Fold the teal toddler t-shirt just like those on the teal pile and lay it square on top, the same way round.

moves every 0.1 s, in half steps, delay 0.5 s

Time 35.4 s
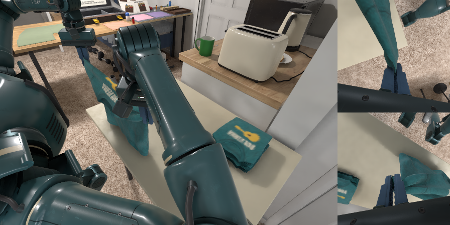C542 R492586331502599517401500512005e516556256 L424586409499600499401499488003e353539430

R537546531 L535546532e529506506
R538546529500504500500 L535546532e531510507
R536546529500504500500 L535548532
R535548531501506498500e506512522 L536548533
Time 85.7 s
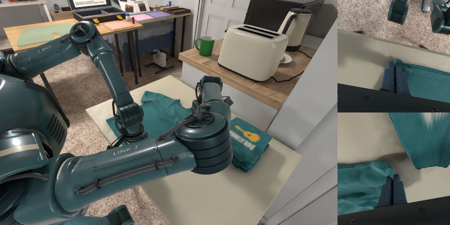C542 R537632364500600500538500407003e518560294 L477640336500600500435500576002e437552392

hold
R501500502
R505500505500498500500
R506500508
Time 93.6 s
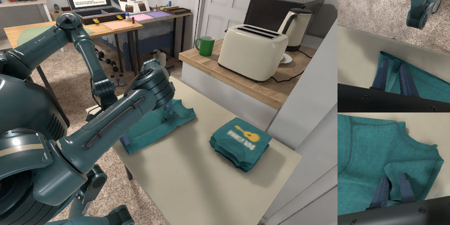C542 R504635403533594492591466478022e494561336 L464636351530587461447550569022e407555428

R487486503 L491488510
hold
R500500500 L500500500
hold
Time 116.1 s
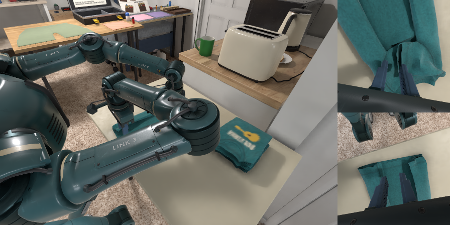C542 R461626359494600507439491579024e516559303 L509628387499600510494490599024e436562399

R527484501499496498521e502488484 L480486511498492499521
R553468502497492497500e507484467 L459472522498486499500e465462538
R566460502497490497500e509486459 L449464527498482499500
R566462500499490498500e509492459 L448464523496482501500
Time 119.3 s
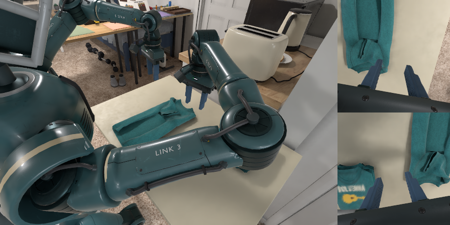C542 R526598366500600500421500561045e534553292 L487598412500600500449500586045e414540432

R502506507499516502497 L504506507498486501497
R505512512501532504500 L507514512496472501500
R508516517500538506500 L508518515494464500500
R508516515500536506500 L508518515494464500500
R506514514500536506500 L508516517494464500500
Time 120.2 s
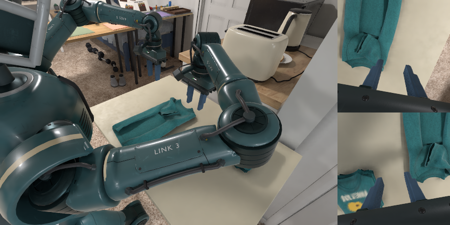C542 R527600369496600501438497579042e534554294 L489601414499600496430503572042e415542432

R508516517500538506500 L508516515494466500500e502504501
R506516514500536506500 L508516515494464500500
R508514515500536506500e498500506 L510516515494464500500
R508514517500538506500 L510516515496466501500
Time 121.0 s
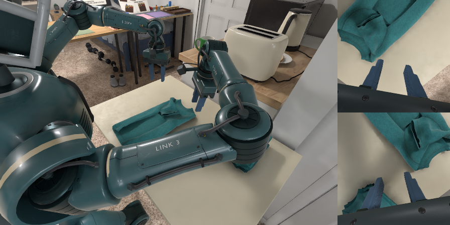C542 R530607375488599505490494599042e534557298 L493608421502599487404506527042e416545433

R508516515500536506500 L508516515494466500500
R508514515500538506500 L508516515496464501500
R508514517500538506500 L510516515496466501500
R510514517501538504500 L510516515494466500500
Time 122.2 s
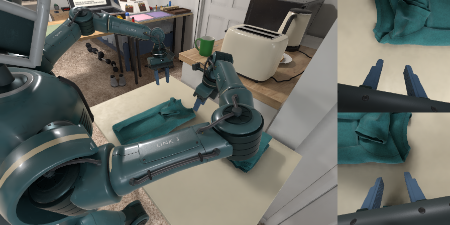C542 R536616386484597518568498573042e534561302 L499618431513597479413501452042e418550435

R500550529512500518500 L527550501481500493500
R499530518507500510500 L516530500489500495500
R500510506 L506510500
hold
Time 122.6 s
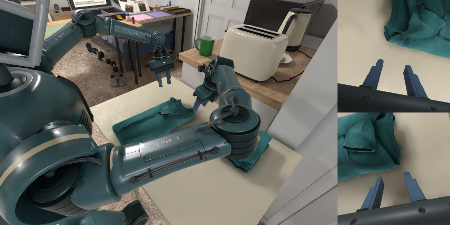C542 R537622391479595524580502560042e535564304 L502625433518595474421498439042e420556436

hold
R499504502 L507502491
R497508503 L513504483498502499500
R495512505502498499500 L518506480
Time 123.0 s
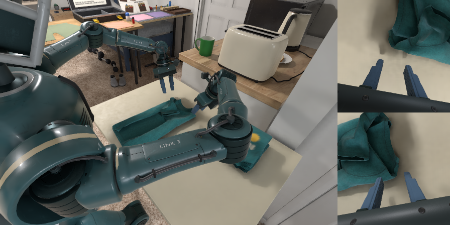C542 R537629395471591529579506560042e535571306 L506632433521591465421495439042e422564437

R495514505 L518506480
R495512505 L518504480
R495512505 L516504481
R496514505 L515508483
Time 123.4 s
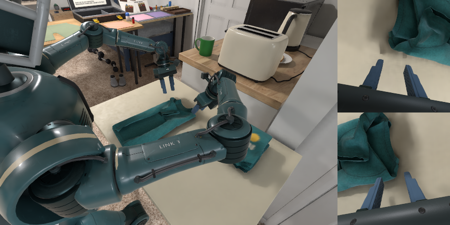C542 R537630395471591529579505560042e535571307 L507632431521591465421495439042e423564436

R496516505 L513512483
R495516505 L513514485
R495516503 L512514487
L508510492
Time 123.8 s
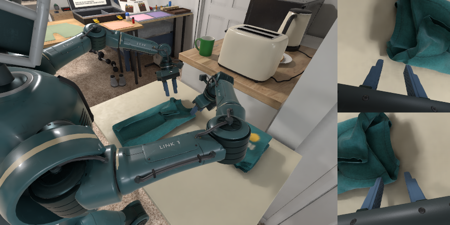C542 R536632396472591530579504561042e535573307 L511633427521591464421495439042e427565434

hold
hold
hold
L500500500
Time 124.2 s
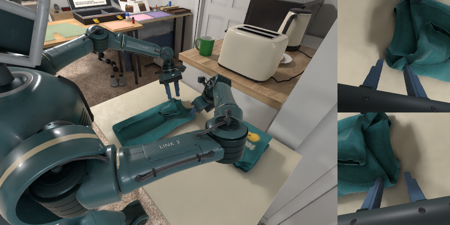C542 R535636397472591530579504561042e534575308 L514636424521591464421495439042e430567433

R500502500
R500504500 L500502500
L500504500
R500504500 L500504500
R500504500 L500504500
R500504500 L500504500
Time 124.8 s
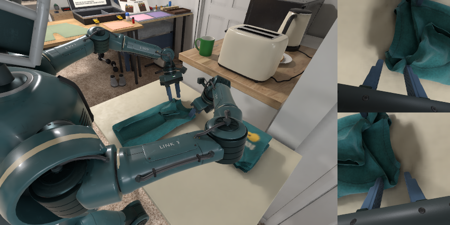C542 R535636397472591530579504561042e534575308 L514636423521591464421495439042e430567433

L500504500
R500504500 L500504500
L500504500
R500504500 L500504500
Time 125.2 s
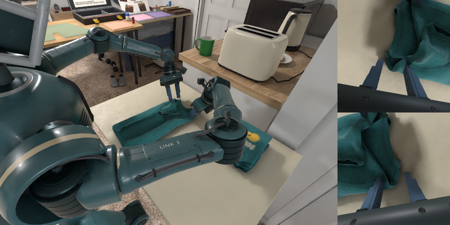C542 R535637397472591530579504561042e534575308 L514637423521591464421495439042e430568433

R502504501
L500504500
R500500500 L500500500
hold
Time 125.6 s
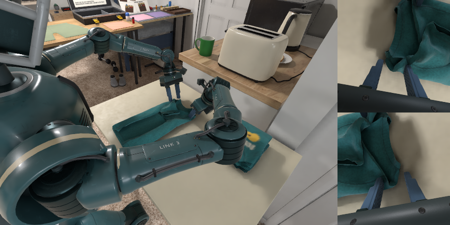C542 R535638397472591530579504561042e534576308 L514638423521591464421495439042e430568433

hold
hold
hold
hold
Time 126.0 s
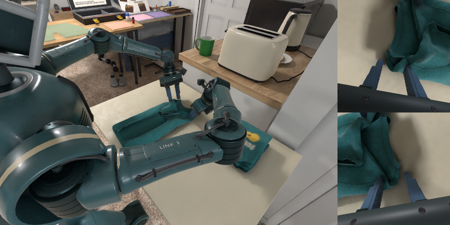C542 R535638397471591530579505561042e534576308 L514638423521591464421495439042e430568432

hold
L500502500
hold
L500504500
hold
L500504500
hold
L500504500
hold
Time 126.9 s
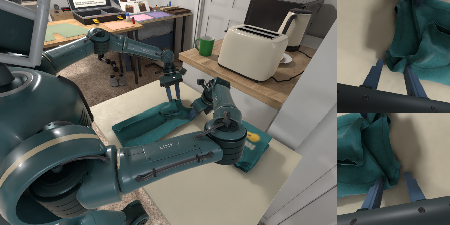C542 R535638397472591530579505561042e534576308 L514638423521591464421495439042e430568433

L500504500
L500504500
L500506500
L500500500
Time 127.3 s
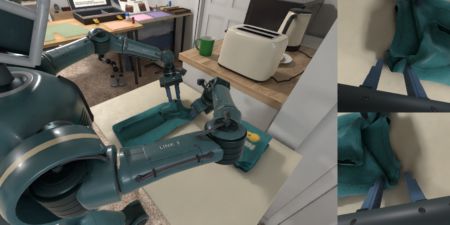C542 R535638397472591530579505561042e534576308 L514639423521591464421495439042e430569433

hold
hold
R500500500
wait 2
R500502500 L500502500
R500504500500500500493 L500504500500500500493
R498504499 L499504498
R497502497500500500489 L497504497500500500487
R497502497 L497504497
R497502497500500500493 L496504499500500500492
R497502497 L495504496
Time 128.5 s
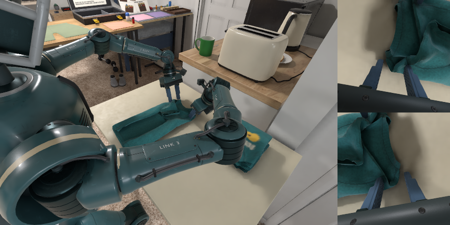C542 R535638397472591530579504561042e534576308 L514639423521591464421495439042e430569433

R497502497500500500492 L497504497500500500493
L495504496
R496504499500500500495 L496504499502500501495
R494504498 L495504496
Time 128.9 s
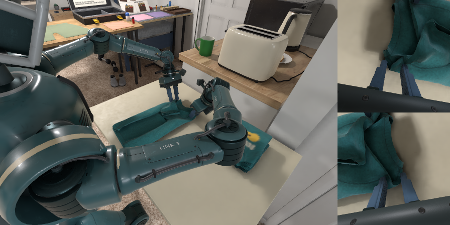C542 R534638397471591530579505561023e534576308 L513639423521591464421495439023e429569433

R495504496500500500495 L497504497500500500495
R495504496 L495504496
R495504496 L495504496
hold
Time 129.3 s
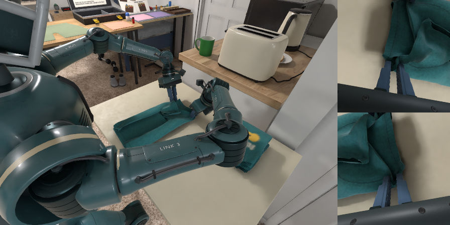C542 R533638396471591530579505561009e535575307 L512639422521591464420494440009e429568434

hold
hold
hold
hold
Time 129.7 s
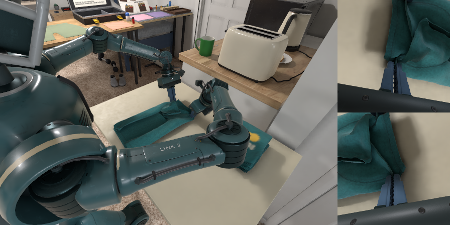C542 R532638395472591530579504561003e535575306 L511639421521591464420495440004e428568434

R497492497501500496500 L498492499503498497500
R495482496505500491500 L495482496508498494500
R495476496507500490500 L495472496508500492500
R495474496507500491500 L495472496509500490500
R495474495507500491500 L495472496507500490500
R495474496509500490500 L495472495507500490500
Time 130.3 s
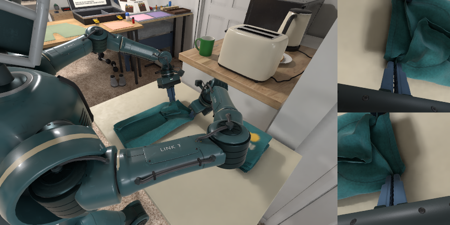C542 R532637395472591530579503561003e535575305 L511639421522591465421496439004e427567435

R493476494511500489500 L493474494510500488500
R490478493512500487500 L490478493511500484500
R486478490513500485500 L488478492511500482500
R486480490514500485500 L488478490511500482500
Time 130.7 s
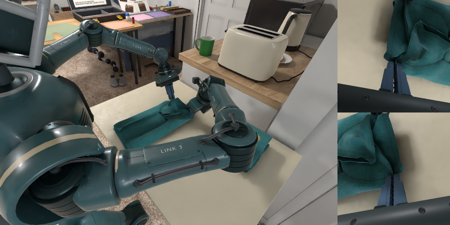C542 R531632394479591535579495561003e536571301 L510633420529591471421505439004e422561436

R488480490514500485500 L490478491513500485500e473464499
R490480491512500487500 L490480491510500486500e476464495
R493488496507500491500 L493486494507500491500
R496496499503500497500
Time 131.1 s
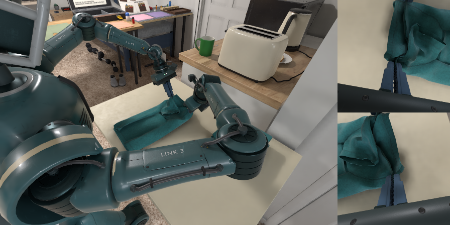C542 R528627392488590543578482560003e537567295 L508628419539590478422518440003e415555438

L500500500
hold
hold
L500500500501500498500 B498500500
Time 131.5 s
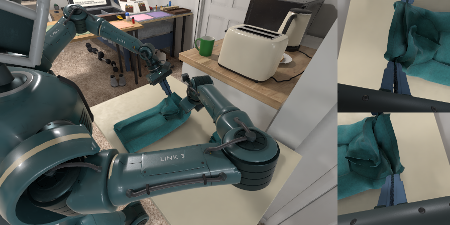C542 R526623391496587550576470558003e537564290 L506624417547587484425530441003e410548438

B490500500
B477501500
R499498498 B463502500
B451502500
B443502500
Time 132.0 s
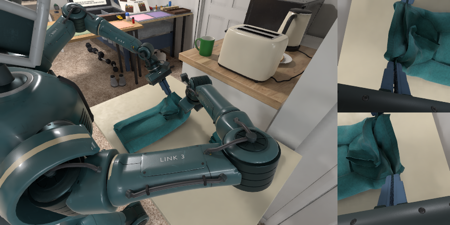C542 R526623391496586550576470558003e537564289 L506624417547587484425530441003e410548437

B438502500
B439502500
B443502500
B451502500
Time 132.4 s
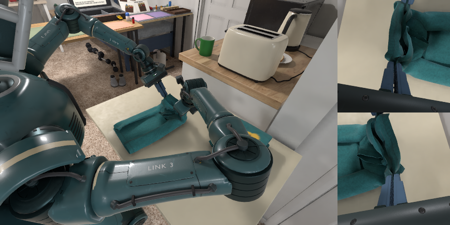C542 R517624384496586550576470558003e526564281 L497624410548586484425531441003e399548429

B462502500
B476501500
B490500500
hold
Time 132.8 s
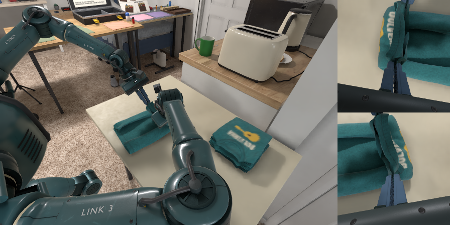C542 R497623367496586550576469558003e506564264 L477623394548586484425531441003e379548412

hold
hold
hold
hold
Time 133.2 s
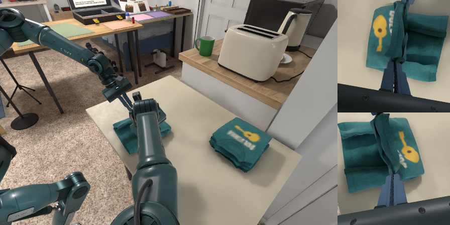C542 R486623358497586550576469558003e497564257 L465623384548586484425531442003e370548405

hold
hold
R495506496504500495500 L494506498504500495500
R488514492510500488500 L489514495508502488500e484498504
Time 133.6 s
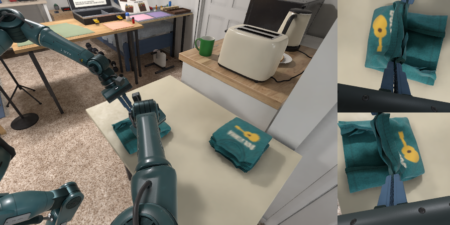C542 R486623358496586550576470558003e497564257 L466624385548586484425531441003e370548405

R486516490512502487500 L486516492510502486500e482498505
R484514489512500487500 L486516490510502486500e487496503
R484516489511500489500 L486514490510502486500e487492501
R484516491511500489500 L484516491510502486500e489494501
R486516492510500486500 L486516492510502486500e488504505
R484516491512500487500 L486516490508504486500e485516510
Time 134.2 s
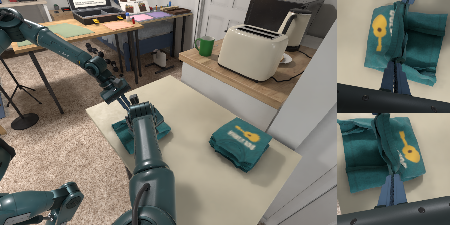C542 R484625357501584554574463556003e497564255 L464625384552584487426537443003e368548406

R484514489512500487500 L484514489508504486500e479530517
R484510489512502487500 L486510490508502486500e473540522
R484510489510502486500 L488510492510502486500e473552522
R486510492512500487500e501520496 L488510492511502484500e469554521
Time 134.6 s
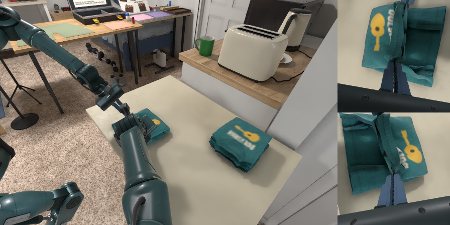C542 R481629355508579560570452553003e498566252 L461629382561579492430548447003e365547406

R486508492512500487500 L488508492511502484500e468556518
R484508489512500487500 L488506492511502484500e469558516
R486508490510500486500 L488508492510502486500e467558514
R486506492510500488500 L488506492510502486500e473554509
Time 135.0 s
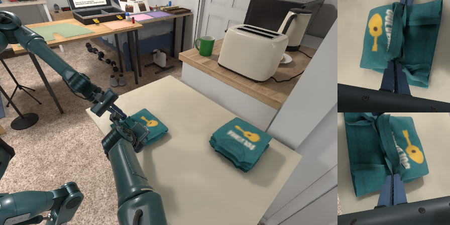C542 R478631353516573567565441548003e498571250 L458631380568573495434558452003e360555410

R480506497510498488500e494576484 L490508493510500486500e474552503
R487504494510500488500e487614465 L490504493508500488500e478546504
R499508489505502491500e484594467 L493506494507500491500
Re492536483
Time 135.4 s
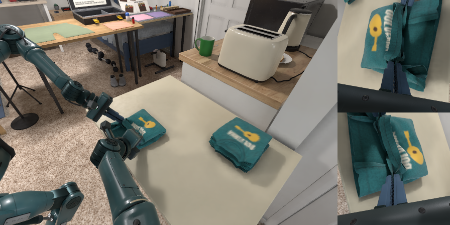C542 R475633351523565573559431542003e498576249 L455633378576565499440568458003e354567414

hold
L500500500
R500500500
L498500499500500500518
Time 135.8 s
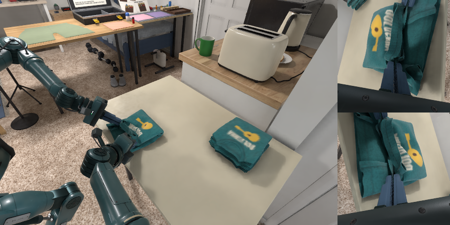C542 R472634349528558576553424538003e496593244 L453634376581558502447576462003e349576415

L500496500
L500494500e494504500
L500492500499500502500e494508500
L500494500
hold
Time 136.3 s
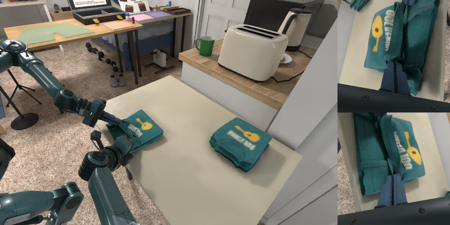C542 R472634349529557576552423538003e496594244 L453634376582557503448577463003e349576415

L498496499
L492492498
L485486494
L484484491
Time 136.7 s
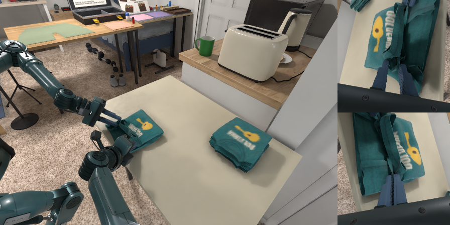C542 R472634349529558576552423538003e496594244 L453633376582558503447576463021e348577415

L482484491
L484484491
L486486492501502502513
L489488495507508510500
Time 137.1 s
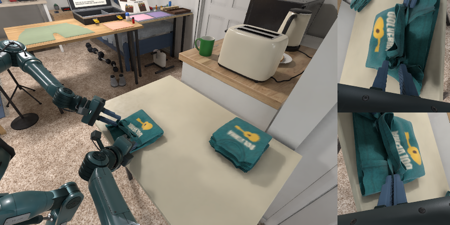C542 R472634349529558576552424538003e496594244 L452632376582558503447576463021e347576415

L492492498516514519500
L494494498520516524500
L494496498520518524500e532436490
L494496498520518524500
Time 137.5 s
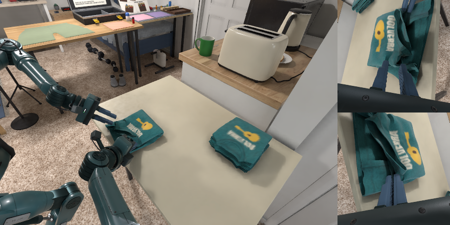C542 R472634349529558576552423538003e496594244 L448628374582558503447576463021e344575415

L496494501520518524500
L496494501520516524500
L494494500520516524500
L494494498520516524500
